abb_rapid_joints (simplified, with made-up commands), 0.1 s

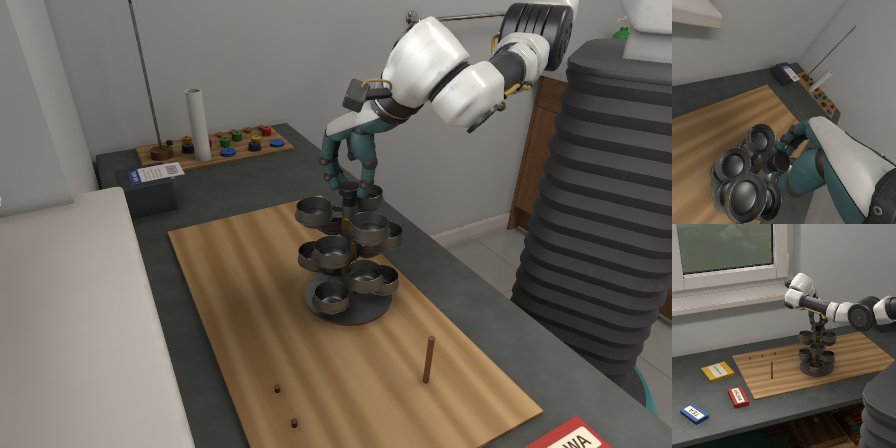R joints 57 0 34 -37 -98 98, 606 -336 1005, 0 -1 -100, -18 -98 0, 31, tips 13 23 124, 24 69 125, 6 69 125, -10 43 56, -22 42 51. Torso joints 446. Base. Camera 1136 -1 1320, -71 -48 -52, -56 83 0
MoveAbsJ [57.5,-0.3,34.2,-37.2,-97.6,97.7], v10, fine, tool0;
g_MoveTo 30.8;
Set_thumb [13.3,23.0,124.5];
Set_index [23.8,68.8,125.3];
Set_middle [5.5,68.8,125.4];
Set_ring [-10.2,42.7,56.1];
Set_little [-22.1,42.2,50.7];
Set_torso [446.0];
Set_base [0.0,0.0,0.0];

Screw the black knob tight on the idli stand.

MoveAbsJ [49.3,0.0,50.0,-37.3,-94.3,80.8], v800, fine, tool0;
g_MoveTo 36.3;
Set_thumb [13.5,21.2,124.5];
Set_index [23.9,72.2,125.5];
Set_middle [5.5,72.0,125.5];
Set_ring [-10.7,43.1,56.4];
Set_little [-21.5,41.7,51.1];
